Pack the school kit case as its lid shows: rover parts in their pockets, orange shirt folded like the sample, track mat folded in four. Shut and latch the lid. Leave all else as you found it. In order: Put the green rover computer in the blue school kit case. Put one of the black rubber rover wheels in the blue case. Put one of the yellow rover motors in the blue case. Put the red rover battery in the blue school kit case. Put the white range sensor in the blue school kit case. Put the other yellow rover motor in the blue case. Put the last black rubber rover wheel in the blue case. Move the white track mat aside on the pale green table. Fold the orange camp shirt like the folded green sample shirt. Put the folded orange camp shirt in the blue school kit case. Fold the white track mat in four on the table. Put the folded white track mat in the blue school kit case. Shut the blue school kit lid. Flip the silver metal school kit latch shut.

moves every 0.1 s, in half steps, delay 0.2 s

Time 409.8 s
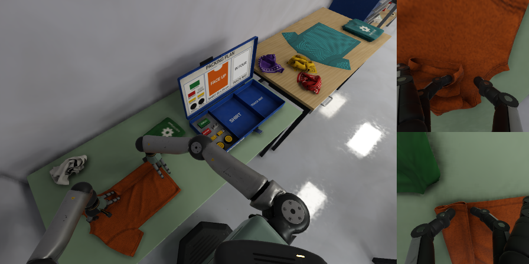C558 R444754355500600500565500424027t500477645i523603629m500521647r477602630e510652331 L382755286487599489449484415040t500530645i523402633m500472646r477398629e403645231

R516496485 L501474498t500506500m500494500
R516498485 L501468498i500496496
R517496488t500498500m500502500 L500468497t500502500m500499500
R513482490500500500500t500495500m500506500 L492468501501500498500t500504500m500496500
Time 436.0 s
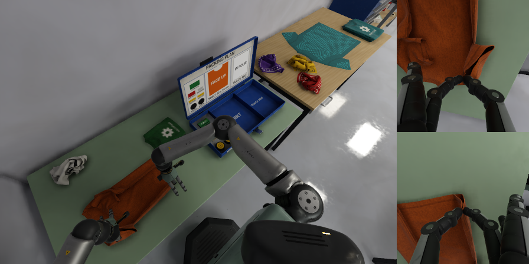C558 R469743327508599491565488425000t500490645i523589640m500507648r477578645e530642347 L411733267486599508565515425000t500510646i523415643m500493648r477415643e410640192

R484504521500500497500 L463508542503500502500
R484504521500500497500 L463506545505500504500
R486504519498500499500 L465506543505500504500
R486502519497500500500 L465506543505500504500
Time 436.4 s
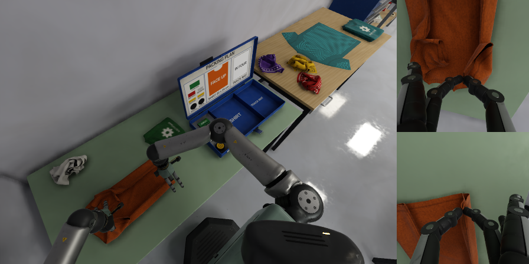C558 R465744332510599489565485425000t500490645i523589640m500507648r477578645e526644343 L402735277484598510564518426000t500510646i523415643m500493648r477415643e409640199

R488506516498500499500 L469514537504500505500
R488510516 L475522533e501504536
R489512514500500500500 L475526529503500502500
R492512514498500499500 L475526529503500502500
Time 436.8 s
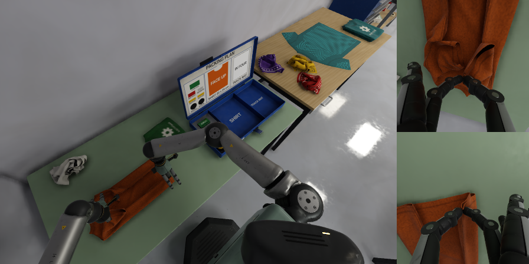C558 R461746336511599488565484426000t500490645i523589640m500507648r477578645e522646339 L394739286482598513564521426000t500510646i523415643m500493648r477415643e409642207

R490512513 L478526529503500502500
R490512513 L478524529503500502500
R497506508 L487512518
hold
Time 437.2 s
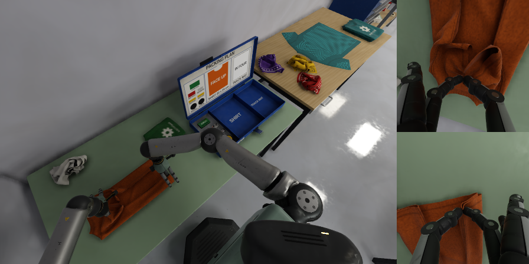C558 R458749339512598487565482426000t500490645i523589640m500507648r477578645e519649335 L388745292481597515563524426000t500510646i523415643m500493648r477415643e410645214

hold
hold
R503498500 L503498500
hold
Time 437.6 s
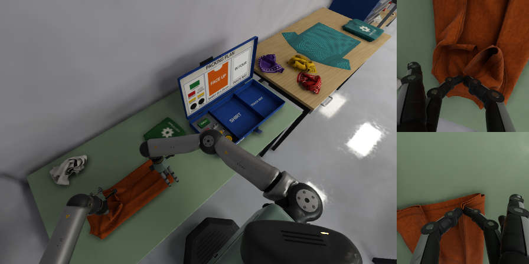C558 R458749339512599487565483426000t500490645i523589640m500507648r477578645e518649335 L388745293481597515563524427000t500510646i523415643m500493648r477415643e410645214

hold
hold
hold
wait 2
R500502503 L496502505e501496516
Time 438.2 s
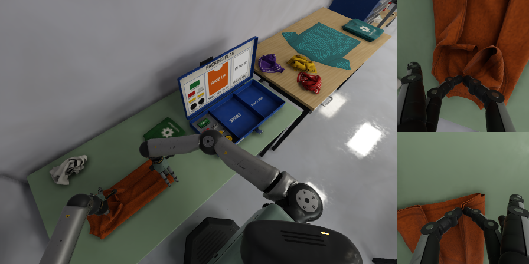C558 R458749339512599487565483426000t500490645i523589640m500507648r477578645e518649335 L388745293481597515563524427000t500510646i523415643m500493648r477415643e410645214

R497504508 L490506513
R497506508 L490510517
R500510507 L489512514
R497506510 L489506514
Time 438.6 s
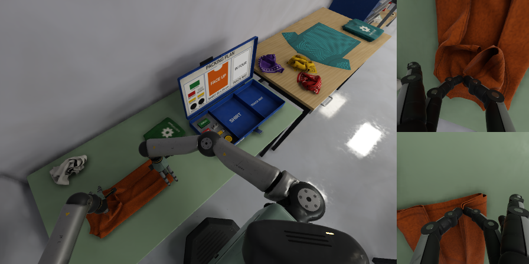C558 R457750341512598487565483426000t500490645i523589640m500507648r477578645e516650332 L386747295481597515563524427000t500510646i523415643m500493648r477415643e410645218

R497504508 L490506513
R496504505 L494508511
R499506504 L496508509
R502506504 L495508506
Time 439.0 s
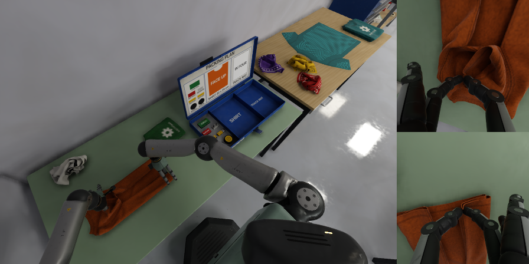C558 R456751343512598487565483426000t500490645i523589640m500507648r477578645e515652330 L383749298481597515563524426000t500510646i523415643m500493648r477415643e411646220

R504506505 L495510506
R501508506 L498510506
R500506503 L498508506
L499504504
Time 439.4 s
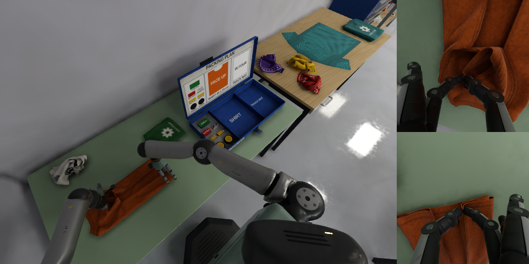C558 R454754344512598487565483426000t500490645i523589640m500507648r477578645e512655325 L382752300481597515563524426000t500510646i523415643m500493648r477415643e411649224

R506498499
hold
hold
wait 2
R507498498
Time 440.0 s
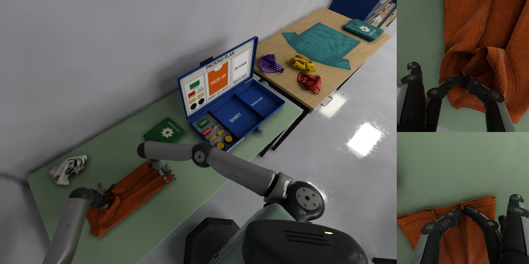C558 R454754345512599487565483426000t500490645i523589640m500507648r477578645e512656324 L381753301480597515563524426000t500510646i523415643m500493648r477415642e411649224

R510496497
hold
hold
hold
hold
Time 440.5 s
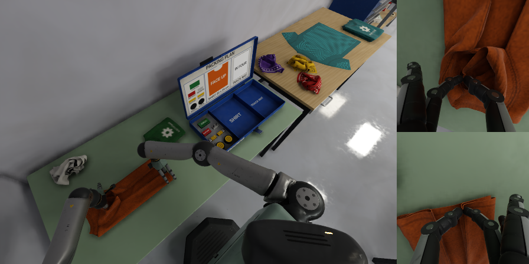C558 R454754345512599487565483426000t500490645i523589640m500507648r477578645e512655325 L381753301480597515563524426000t500510646i523415643m500493648r477415642e411649224

hold
R506498499t500517492m500472484 L500496500m500528484r500496497
R504498501t500511494i500503498m500481489r500507497 L499496502t500488493m500519489r500492495
Rt500499498i500504497m500498495r500517490 L500496503t500501498i500490493m500502496r500485489
R503496500500500503500t500490500i500511491m500510498r500518489 L500496503t500509499i500483488m500490498r500487491
Rt500488501m500512499r500513491 Lt500511500m500488499r500493494
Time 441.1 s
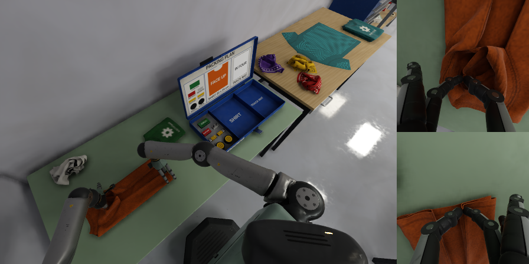C558 R454754345512599487565483426000t500490645i523590639m500507648r477582644e512656325 L381753301480597515563524427000t500510646i523415642m500493648r477412641e412649225

R504496501t500490501i500509492r500511491 L500496503t500510500i500490492m500488501r500496496
R504496501502502501500t500495500m500505500 L500496503t500505500i500494494m500494501r500494495
R504496501i500506495m500501500 L500498503m500499500
R504496501502500501500i500506495 L500498503
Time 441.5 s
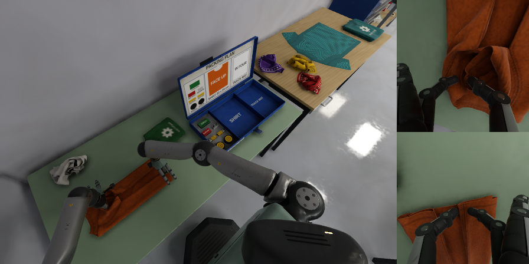C558 R454754345510599488565484426020t500480645i523596635m500518647r477600632e512655326 L380752302480597515563524427020t500519645i523400632m500482646r477402633e412649225

R504496501502500504500t500498500i500506495m500502500 L500494503t500502500i500496496m500498500
R504486501504500505500m500503500 L500480503t500503500i500496496
R506474499506500505500t500498500 L500468503t500502500
R506470499506500505500m500501500 L500462503
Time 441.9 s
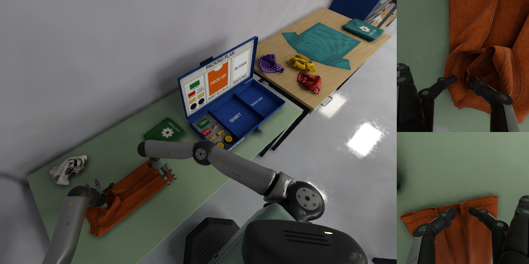C558 R453753346509599489565486425023t500479645i523602630m500519646r477602629e514653329 L379752302480597515563524426023t500521645i523401633m500480646r477397629e412649226

R506468499507500508500t500498500m500501500 L499460502t500502500m500498500
R509462494507500508500t500496500m500503500 L501454498t500504500i500496496m500496500
R510456493506500505500 L505444496499500502500e502468501
R510452490506500505500 L508440496
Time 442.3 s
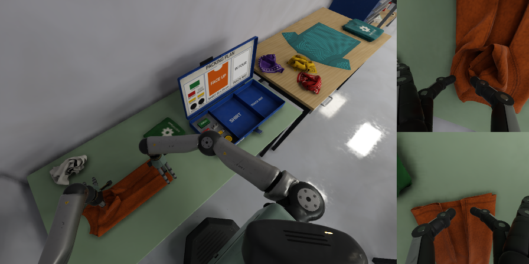C558 R453747346504600495565493424027t500477645i523603629m500521646r477603629e520646337 L379744303480597515563524426027t500523645i523401633m500478647r477397629e412645225

R510456490505500506500t500499500 L506446495i500496496
R508472496 L505466496
R506490499502500501500
hold
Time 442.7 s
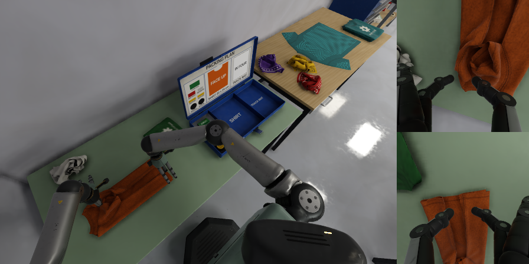C558 R455737344500600499565500424033t500474645i523603629m500524646r477603629e525640342 L379732302480597515563525427033t500526645i523402633m500476647r477397629e411639223

Li500496496
hold
R504498498 L504496498
L504494498i500494494
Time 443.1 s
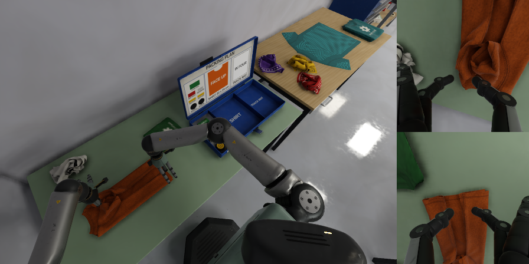C558 R455737345500600500565500424033t500474645i523603629m500524646r477603629e525639342 L379732303480597515563524426033t500526645i523402633m500475647r477397629e412639223

R501500498 L504494498
Li500496496
Li500496496
hold
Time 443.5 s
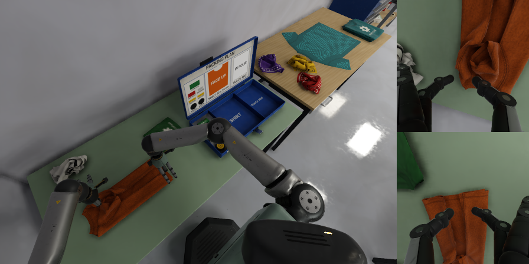C558 R455737344500600500565500424033t500474645i523603629m500524646r477603629e525640341 L380732302480597515563524426033t500526645i523401632m500475647r477397629e411638223

Li500496496
L512500487t500497500m500503500
L528506466t500496499i500496497m500506498r500501501
L538508453t500499500i500496496m500501500r500501500
L541510449t500498500m500503500
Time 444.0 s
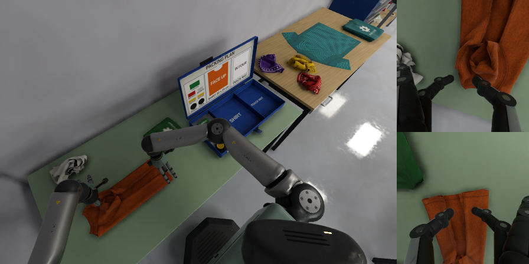C558 R455737344500600500565500424033t500474645i523603629m500524646r477603629e525640341 L381732300480597515563524426031t500525645i523402633m500477647r477397629e411639219

L543510450t500493498i500501500m500510497r500502501e495502456
L542510451t500499500i500498499m500501500r500497497e497500460
L541516453m500497501r500498498e498508463
L541528453r500495495e498514466
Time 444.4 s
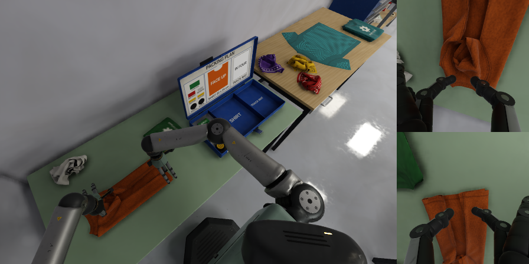C558 R455737344500600500565500424033t500474645i523603629m500524646r477603629e525640341 L390735289480597515563525426019t500521644i523400631m500484645r477403634e409639207

L542536451
L542536451
L531536463
L512534487
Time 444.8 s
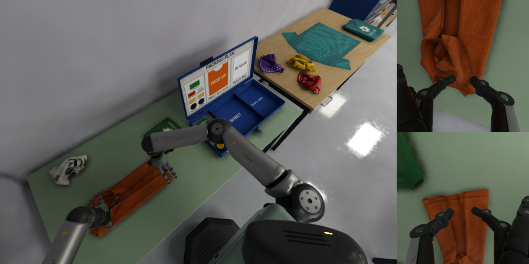C558 R455737344500600500565500424033t500474645i523603629m500524646r477603629e525640341 L397740280480597515563524426025t500522644i523397629m500479646r477403634e409642201

L500532503
L497530508
L494524511
L486510519
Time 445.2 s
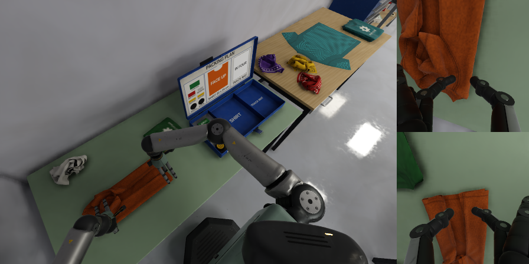C558 R455737344500600500565500424033t500474645i523603629m500524646r477603629e525640341 L400750276480597515563524427026t500523645i523397629m500479646r477402633e409647199

L479500524
L479498527e500498533
L479500527e498496536
L479500527
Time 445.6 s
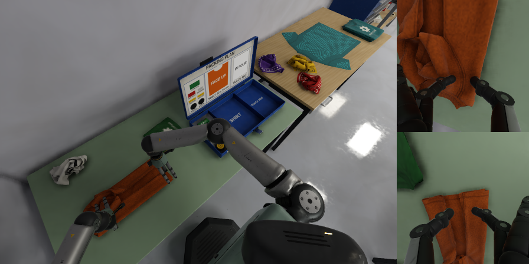C558 R455737344500600500565500424033t500474645i523603629m500524646r477603629e525640341 L396752280480597515563524426026t500523645i523397629m500479646r477402633e409647204

L478498526
L479496527
L479496527
L479496527
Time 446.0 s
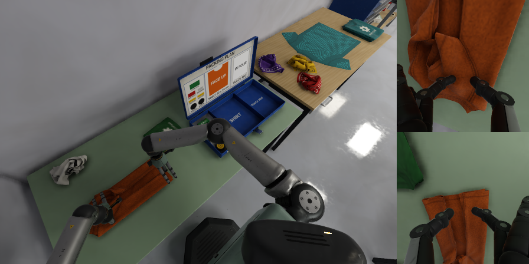C558 R455737344500600500565500424033t500474645i523603629m500524646r477603629e525640341 L391753286480597515563524426026t500523645i523397629m500479646r477402633e409647210

L479498527
L479498527
L481496528
L479496527
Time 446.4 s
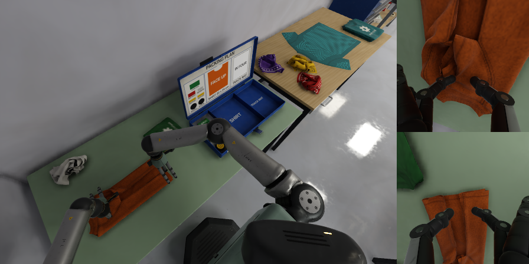C558 R455737344500600500565500424033t500474645i523603629m500524646r477603629e525640341 L386753293480597515563524426026t500523645i523397629m500479646r477402633e410648217

L482494524
L484492521
L486488519e506494532
L486488519
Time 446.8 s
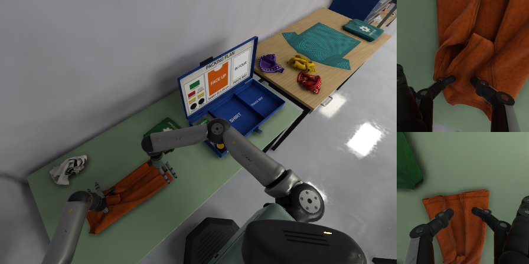C558 R455737344500600500565500424033t500474645i523603629m500524646r477603629e525640341 L382752298480597515563524426026t500523645i523397629m500479646r477402633e411649221

L489478514t500504500m500496500
L498466506t500507500m500493500
L500452503
L503450500
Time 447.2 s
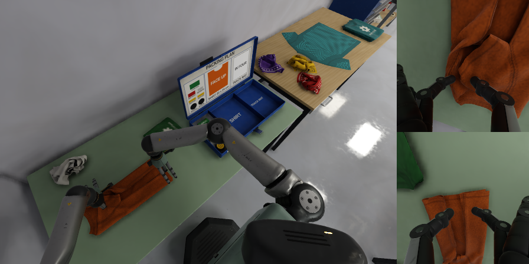C558 R455737344500600500565500424033t500474645i523603629m500524646r477603629e525640341 L378749302480597515563524426030t500524645i523397629m500477646r477402633e412646226

L503450500
L502450501
L503462500
L503480500
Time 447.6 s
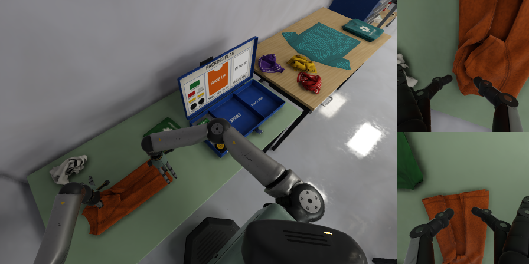C558 R455737344500600500565500424033t500474645i523603629m500524646r477603629e525640341 L378738302480597515563525426039t500529645i523397629m500472646r477402633e411641224

hold
hold
hold
L503498500
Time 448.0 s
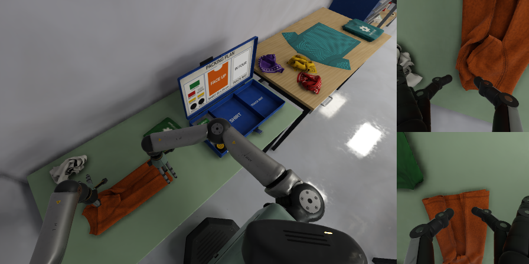C558 R455737344500600500565500424033t500474645i523603629m500524646r477603629e525640341 L378735303480597515563524426040t500530645i523397629m500472646r477402633e412640224

hold
L502500501
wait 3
B503502500
B512507501
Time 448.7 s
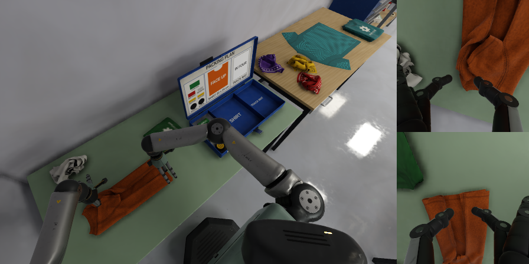C558 R455737344500600500565500424033t500474645i523603629m500524646r477603629e525640341 L378735303480597515563524426040t500530645i523397629m500472646r477402633e412640224

B523515502
B533521503
B538524503
B537524503
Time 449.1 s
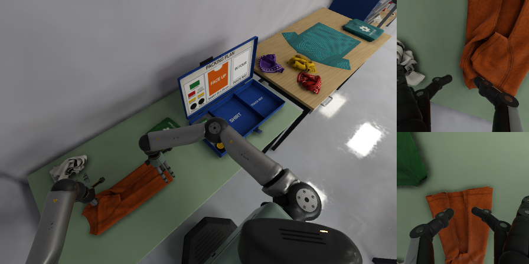C558 R447737346499600500566500424033t500474645i523603629m500524646r477603629e514640344 L371734304479597515563525427040t500530645i523397629m500472646r477402633e402641227

B531520503
B522514502
B510506501
hold
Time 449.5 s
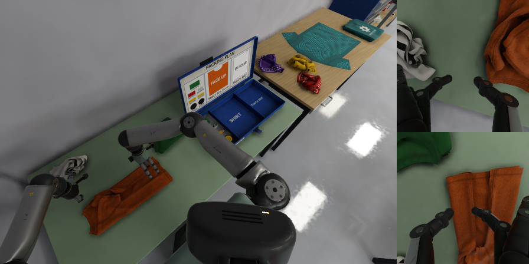C558 R427738351500600500566499425033t500474645i523603629m500524646r477603629e497639349 L351736308480597514564524427040t500530645i523397629m500472646r477402633e386640230

hold
hold
hold
hold
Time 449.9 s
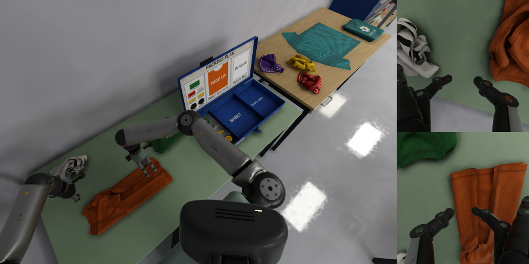C558 R428737351499600500566500425033t500474645i523603629m500524646r477603629e497639349 L351734308479597515564525427040t500530645i523397629m500472646r477402633e385640230

hold
hold
hold
R519498492500512503500t500497500m500503500 L515492506496526502500t500504500m500496500
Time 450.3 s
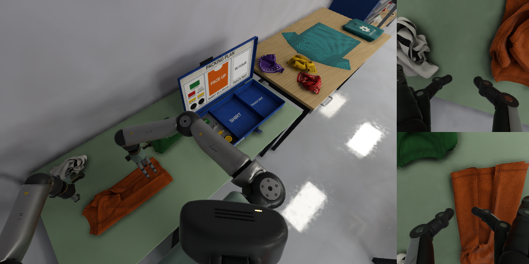C558 R426738351500600500566500425033t500474645i523603629m500524646r477603629e497640349 L350735308480597514564524427040t500530645i523397629m500472646r477402633e385641230

R531500486502524504500t500494500m500507500 L525490514492552504500t500507500m500493500
R538498483502528504500t500491500m500510500 L531488519490560507500t500507500m500493500
R538496483502530504500t500491500m500509500 L531486519488560506500
R535496484502530504500 L530486517489560504500e509478527
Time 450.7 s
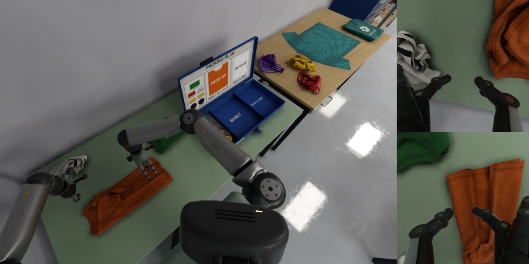C558 R430737349498600501557502418040t500470645i523603629m500528647r477603629e502640354 L353734310481597516543522413048t500534645i523397629m500468646r477402633e386638231

R535498484502528504500e524496518 L530486517491560506500
R536498482502528504500e522484514 L530486517491560506500
R536498482502528504500 L530488517489560504500
R535498484502528504500 L530488517489558504500
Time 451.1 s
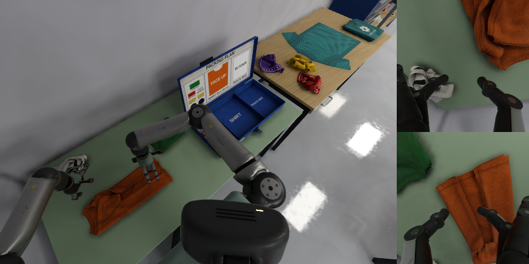C558 R438737345495600503537505407054t500464645i523603629m500535646r477603629e509638359 L360731315484597516498516401054t500537645i523397629m500465646r477402633e387634235

R535498484502528504500 L528486519491558506500
R535498484502528504500 L528488519491558506500
R536498482502528504500 L530488517491560506500
R536498482502528504500 L529490515490560507500e517478530
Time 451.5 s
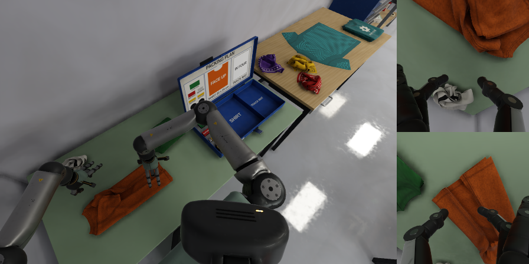C558 R445737342493600506516507402055t500463645i523603629m500535646r477603629e514639363 L366729319488598515454508411054t500537645i523397629m500465646r477402633e390630240

R535498484502528504500e512490507 L529492512491560508500e512488524
R535498484502528504500e509480502 L528492513493560510500e507498518
R533498483502528504500e509490504 L527496511494558508500
R524500485501526506500e511500506 L529494512492558507500
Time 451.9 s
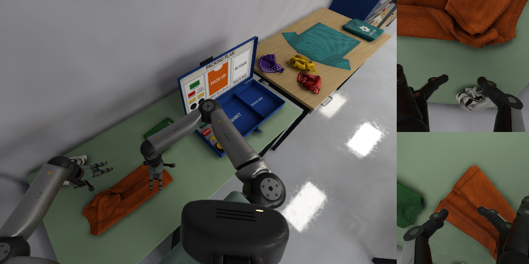C558 R452737338491599510494509401055t500463645i523603629m500535646r477603629e517637364 L372727322489598513419499441054t500537645i523397629m500465646r477402633e392627244

R516504489500522507500 L529494512492558507500e510498520
R513504492500522510500 L529494512494558508500e505504516
R512504491500522510500 L528494513494560508500
R512504491500522507500 L529494512493560510500
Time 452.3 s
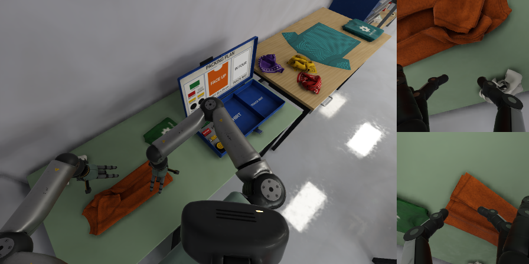C558 R457738335488599512475509404055t500463645i523603629m500535646r477603629e520638366 L377727325489599513402492482054t500537645i523397629m500465646r477402633e393625246

R512504491500522507500 L529494512493558510500e511496521
R513504490500520510500 L529494512494558508500e506504515
R513506490500522510500 L529496512492560507500
R510504490501522508500 L532498517492560507500
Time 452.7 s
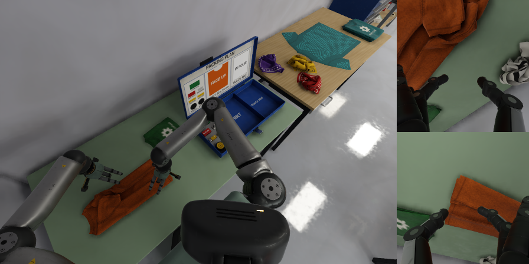C558 R459739334484598514458506409055t500463645i523603629m500535646r477603629e521640367 L383726328489598513405485528054t500537645i523397629m500465646r477402633e395624249

R510504490501522508500 L537502523494562508500
R512504491501522508500 L540506523493562510500e517506533
R513504492501520508500e495496496 L539506522493562510500e517508533
R513504490500520510500e488486493 L539506522494562508500
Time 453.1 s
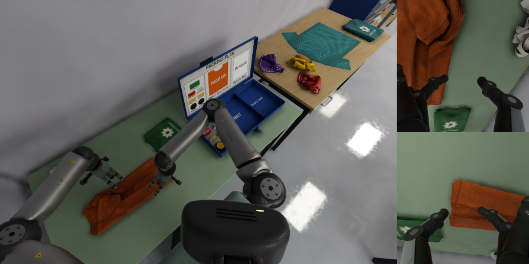C558 R461740332480596518443503418055t500463645i523603629m500535646r477603629e521642367 L390726332489599513430483569054t500537645i523397629m500465646r477402633e399623255

R510504490500522510500e488492493 L540504523494560508500
R510504490500522510500e489502494 L540504523491562508500e520512533
R512504491501520508500 L539504525491562508500
R506502495501512506500 L539504525494562508500
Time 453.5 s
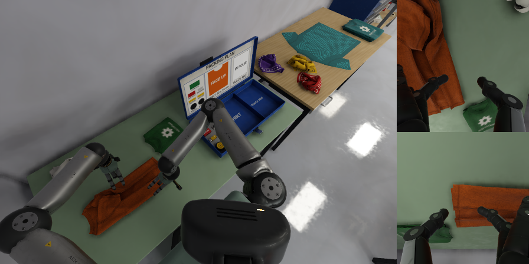C558 R463741330476595522430499429055t500463645i523603629m500535646r477603629e519640365 L399728337489599513471484594054t500537645i523397629m500465646r477402633e403623261

R502500497 L542506524494560508500
L548514529494554508500
L555522539494548508500e539530552
L560528543492544507500
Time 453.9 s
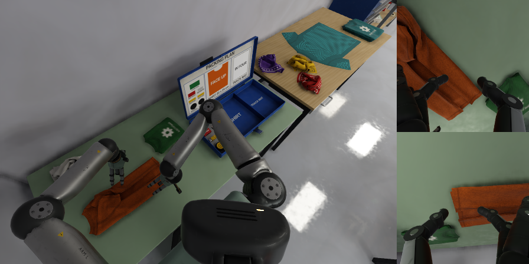C558 R464742329475594524425497434055t500463645i523603629m500535646r477603629e518641365 L408730343489599513517489598054t500537645i523397629m500465646r477402633e410622269

L560530543492544507500
L560528543494544508500
L561528542494544508500e552542547
L560528540494544508500e550552543
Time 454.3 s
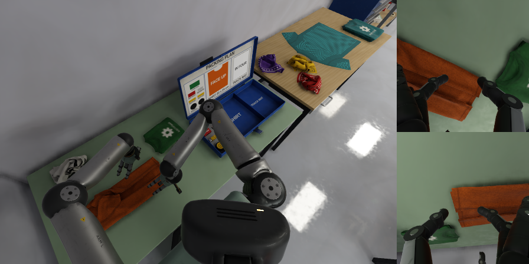C558 R464742330475594524425497434055t500463645i523603629m500535646r477603629e518641365 L421736353488599511550497586054t500537645i523397629m500465646r477402633e421628280

L555526537492540507500e551554539
L536516522495526504500e536534525
hold
hold
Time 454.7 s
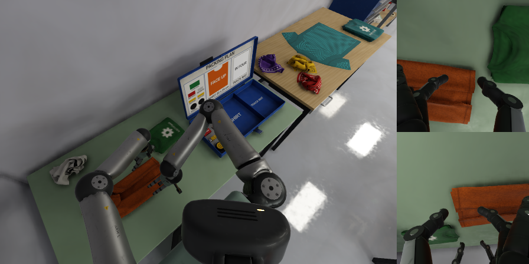C558 R464742330475594524425497434055t500463645i523603629m500535646r477603629e518641365 L433742362486599510575504567054t500537645i523397629m500465646r477402633e431638288

hold
hold
hold
R497498498 L498498496
